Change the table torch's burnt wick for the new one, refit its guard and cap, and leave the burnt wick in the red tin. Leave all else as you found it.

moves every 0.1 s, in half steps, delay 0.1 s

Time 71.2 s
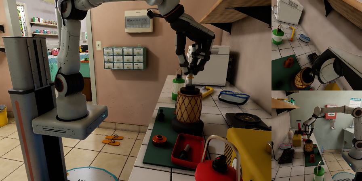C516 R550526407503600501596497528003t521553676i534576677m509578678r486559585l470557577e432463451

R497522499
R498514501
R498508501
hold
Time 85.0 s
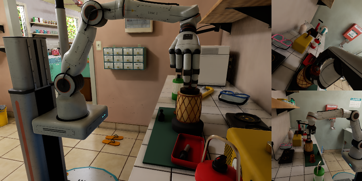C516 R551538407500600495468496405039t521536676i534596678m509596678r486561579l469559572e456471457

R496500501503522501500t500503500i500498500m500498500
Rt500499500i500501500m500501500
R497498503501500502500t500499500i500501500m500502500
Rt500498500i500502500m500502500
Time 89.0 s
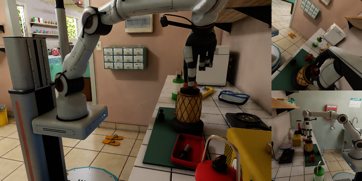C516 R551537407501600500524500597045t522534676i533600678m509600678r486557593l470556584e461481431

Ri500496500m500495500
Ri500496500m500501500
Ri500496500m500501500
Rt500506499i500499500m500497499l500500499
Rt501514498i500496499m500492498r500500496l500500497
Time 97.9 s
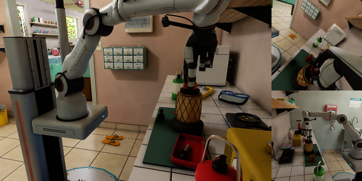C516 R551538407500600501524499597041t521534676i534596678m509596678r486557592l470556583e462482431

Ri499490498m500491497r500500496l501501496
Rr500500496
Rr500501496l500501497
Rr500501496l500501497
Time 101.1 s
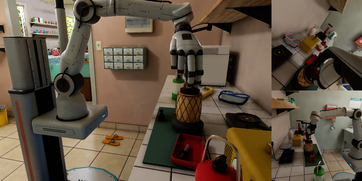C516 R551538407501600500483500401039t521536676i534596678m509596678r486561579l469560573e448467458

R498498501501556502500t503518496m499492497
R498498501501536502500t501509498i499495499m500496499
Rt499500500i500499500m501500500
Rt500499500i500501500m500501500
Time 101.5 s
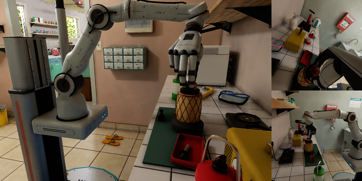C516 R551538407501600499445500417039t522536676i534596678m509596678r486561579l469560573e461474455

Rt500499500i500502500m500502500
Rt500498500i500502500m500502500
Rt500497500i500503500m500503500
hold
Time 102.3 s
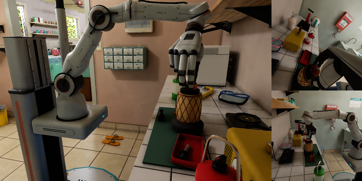C516 R551538407500600500444500417049t521531677i534601678m509601678r486559583l469558575e462475455

R499496498500460500500r500500506l500501504
R496496500500438500500l500500502
R496496501499424498500t500498500r500500503l500500502
R498496501499416498500
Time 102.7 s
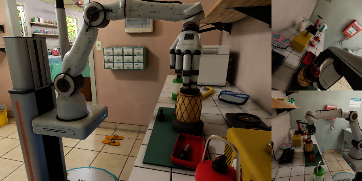C516 R551538407499600500469500405059t521527677i533607678m509607678r486558591l469558581e454470457

R498496501499410498500l501499502
R496498500499412498500
R496496500499420496500
R496496500499426496500l501499501
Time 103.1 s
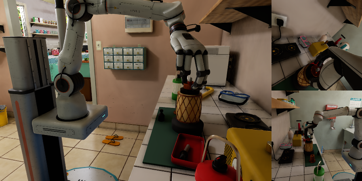C516 R551539407498600501534501406060t521526677i533607678m509607678r486558593l469556583e435463458

R496496500500432496500
R497498499500440496500
R497496497499448496500r500500501
R497496497499450498500
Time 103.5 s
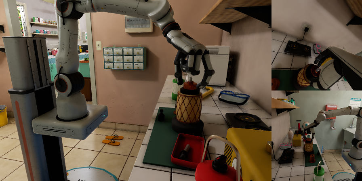C516 R551539407499600500576501435060t521526677i533607678m509607678r486558593l470555584e425461459

R497498499501450497500
R497500499502450499500
R497500497500450500500
R499498498501450497500
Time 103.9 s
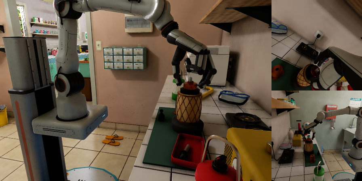C516 R550538407499600499595501469060t521526677i533607678m509607678r486557594l470555584e425461458

R499498498501448497500
R497500499502444499500
R497500499503442501500
R499500498503438501500
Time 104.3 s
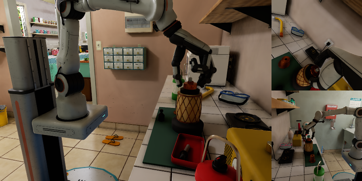C516 R551538407500600499600500510060t521526677i533607678m509607678r486557594l470555584e430463453

R499500498501430502500
R497500499501424502500t500501500i500498500m500499500
R498500501503420501500
R498500501503418501500t500507499i500496499m499496499r500500498l500500499
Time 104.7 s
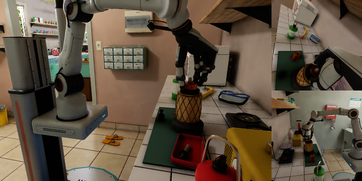C516 R551538407500600498581501558060t521526677i533607678m509607678r486557594l470555584e442467444

R497500499501422504500t500504500i500497500m500496500r499500500l500500501
R498500501501430504500t500505500i500497500m500497500r500500499l500500499
R498502501501448504500t500498500i500499500m500500501r500500501l500500501
R498500501501474504500t500503500i500495500m500495500
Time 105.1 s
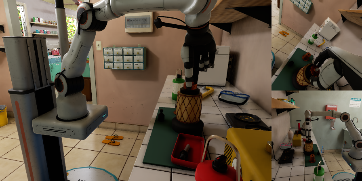C516 R551538407502600499535500594050t522531676i533603678m509603678r486557594l470555584e457478433

Ri500495500
Ri500495500m500494500
Rt500503500i500495500m500495500
R498500501t500499500i500499500m499500500
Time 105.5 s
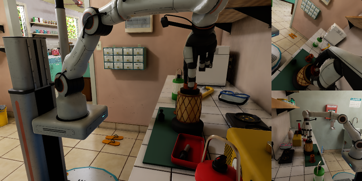C516 R551538407501600500524500597044t521533676i533597678m509598678r486557594l470555585e461481431

Rt500506499i500497499m500497499r500500498l500500499
Rt501514497i499494498m500494497r500500496l501500496
Rt502520496i499491498m500491497r500500496l501501496
Rr500500496l501501496
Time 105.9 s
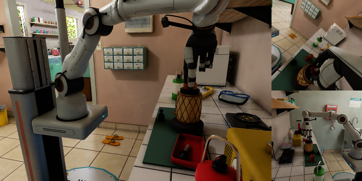C516 R551538407500600500525500597040t521535676i533596678m509596677r486557591l470555582e462481431

Rt502519496i499490498m500490497r500500496l501501496
Rr500500496
Rr500501496l500501497
Rr500501496l500501497
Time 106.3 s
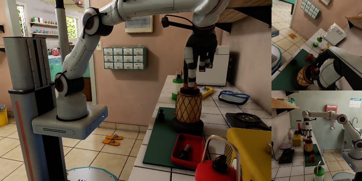C516 R551538407500600500525500597039t521535676i534595678m509596677r486557587l470557578e462481431

hold
R498498501500506500500r499501496l500501497
R498498501502524499500
R498498501502544499500
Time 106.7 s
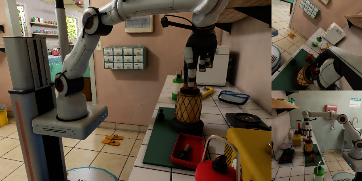C516 R551538407500600500529500596039t521535676i534595678m509596677r486558582l469558574e461481431

R498498501499560498500r500502498l500501499
R498498501499572498500
R496498501499576496500
R496498501499574496500
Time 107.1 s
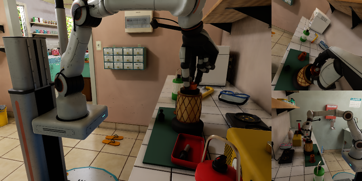C516 R551538407498600500569501572039t521535676i534595678m509596677r486560580l469559573e450472438

R498498501499574496500
R498498501499572496500
R496498501499568496500
R498496501499564496500
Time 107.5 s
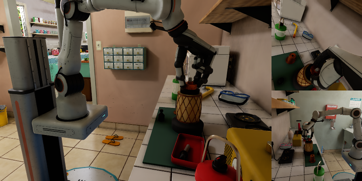C516 R551539407499600501597501524039t521535676i534595678m509596677r486560580l469559573e436464449

R498496501499558496500
R498496501497554497500
R499496503497552499500
R499496503497550499500
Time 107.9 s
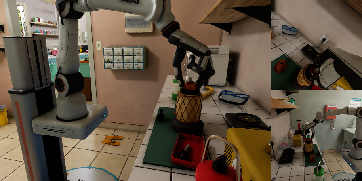C516 R551539407500600501598501480039t521535676i534595678m509596678r486560580l469559573e427462456

R499496503499548498500
R499496503499550498500
R499498503498552501500t504519495m499491497r499501499
R501496502498554501500
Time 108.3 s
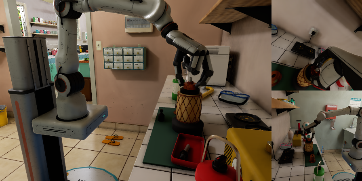C516 R550539407500600501583500445039t521535676i534595678m509596678r486560580l469559573e424461459

R501496502498558501500
R501498502498564501500
R501498502498572501500
R501498502498574501500
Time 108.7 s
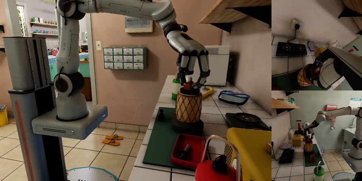C516 R550539407500600501550500413039t522536676i534595678m509596678r485561579l469560572e428462459

R500498500500574500500
R500498500501576502500
R500498500501576502500
R500498500501574502500
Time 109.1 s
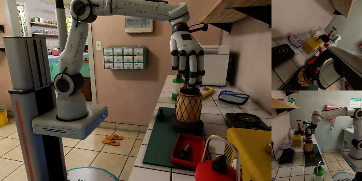C516 R550539407501600500494500400039t522535676i534595678m509596678r485561579l469560572e442465458

R500498500501570504500
R500498500501558504500
R500498500501540502500t501511498i499494499m500495499
R500498500500520500500t500502500i500499500m500499500
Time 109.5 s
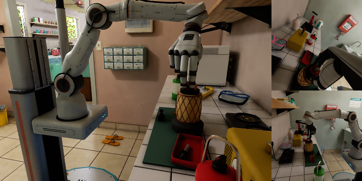C516 R551539407501600500452500412039t522535676i534595678m509596678r485561579l469560572e459473456

Rt500499500i500501500m500501500
Rt501499500i500501500m500501500
Rt501498500i500502500m500502500
Rt501498500i500502500m500502500
Rt501498500i500502500
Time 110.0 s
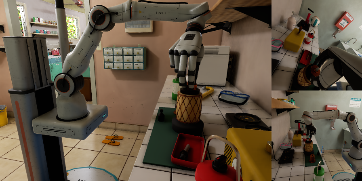C516 R551539407501600500444500417045t522532676i534599679m509599678r485561579l469560572e462475455

Rt500499500
R497498499500492500500t500497500i500505500m500504500r500499502l500499502
R497498499500468500500t499495500i500507499m500507499r501495505l501497507
R497496499500444500500r501497508l500498505
R496496501500426500500i500503500m500504500r500499505l502497505
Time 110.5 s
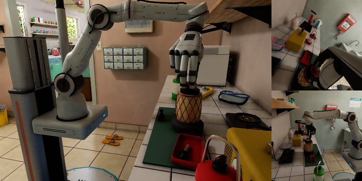C516 R551539407500600500453500412053t522529676i534604678m509603678r486558582l469558575e459473456

R496496501499416498500r500500503l502498504
R496496501499412498500t500499500r500500503l501498504
R496496501499410496500r500500503
R497498499499416496500r500500503l500500502
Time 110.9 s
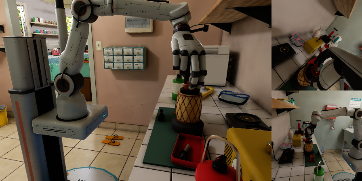C516 R551539407499600501512501401059t521527676i534607678m509607678r486557588l470555581e441465458

R496496500499426496500r500500503l500501502
R497496499499430496500r500500503
R497496499499438496500
R497498499501446497500
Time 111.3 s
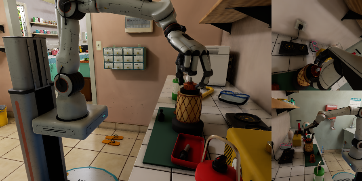C516 R551539407499600500566501425060t521526676i534607678m509607678r486557592l469555584e427462459

R497498499501450497500
R497498497501450497500
R497498497499450498500
R497498497499450498500
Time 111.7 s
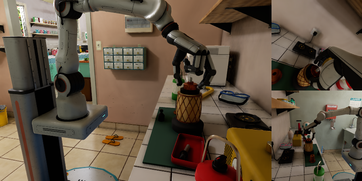C516 R551539407499600500590501457060t522526676i534607678m509607678r486557593l469555584e425461458

R497498499502450499500
R499498498502448499500
R499500498502444499500
R497500499502442499500
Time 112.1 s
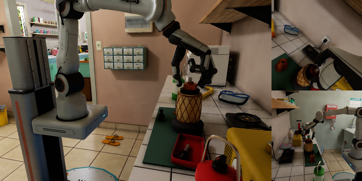C516 R551539407500600499600500495060t522526676i534607678m509607678r486557593l469555584e428462455

R497500499502440499500
R497500499503434501500
R500500500501426502500
R500500500501420502500t500504500i500496500m500495500
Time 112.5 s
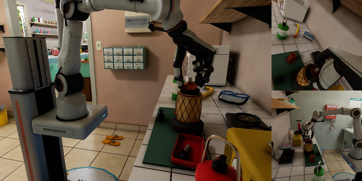C516 R550539407500600499591500541060t522526676i534607678m509607678r486557593l469555584e437465447

R497500499501418502500i499497500m500498500
R497500499503420503500t500501500i500498500
R498500501503428503500t500501500i500498500m500499500
R498502501501440504500t500508499i500495499m500495499r500501497l501501497
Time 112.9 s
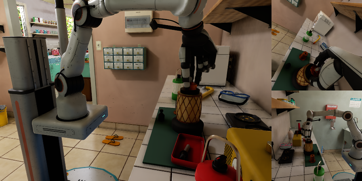C516 R551538407502600499551500586054t522529676i533604678m509605678r486557593l469555584e453474436

R498500501501466504500t500504500i500495500m500495500r500500501l501500500
Rt500503500i500495500m500496500
Rt500502501m500496501
Ri500501500m500496501
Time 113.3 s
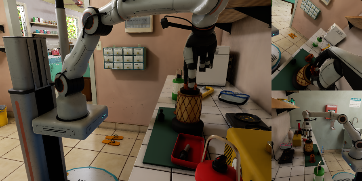C516 R551538407501600500524500597045t522533676i534599678m509600678r486557593l470555584e461481431

Rt500498500m500495500
Rt500504499i500496499m500498499r499500499
Rt501513497i499492498m500495497r499500496l500501497
Rt501520496i499489498m500491497r500500496l501500496
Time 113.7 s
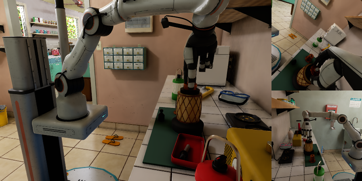C516 R551539407500600500525500597043t522534676i534599678m509597678r486557594l470555584e462482431

Rt501519496m500491497r500500496l501501496
Ri499490498m500490497r500500496l501501496
Rr500500496
Rr500501496l500501497
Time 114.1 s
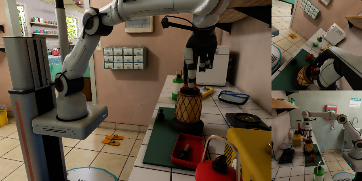C516 R551539407500600500525500597039t522536676i534596678m509597678r486557588l470557579e462482431

Rr500501496l500501497
hold
R498498501500502500500t502522494i498489497m500488496r500501497l500501497
R498498501500514500500t503533490i497483496m499483494
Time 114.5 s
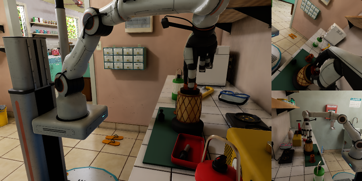C516 R551539407500600500525500597039t522536676i534596678m509597678r486557584l470558575e462482431

R498498501500530500500t503535489i497482495r499502498l500501498
R498498501501546497500t503536488i497481495m499482493r499502498
R498498501501558497500m500482493
R498496501499560498500r500502498l500500499
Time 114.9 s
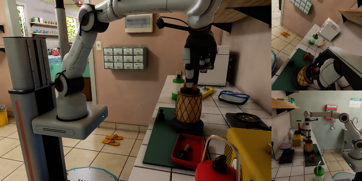C516 R551539407499600500540500592038t522537676i534595678m508596678r486559581l469559573e456477434

R498496501499560496500
R497500499500562496500
R497502497500564496500
R497504499499562496500t511535489m499480493
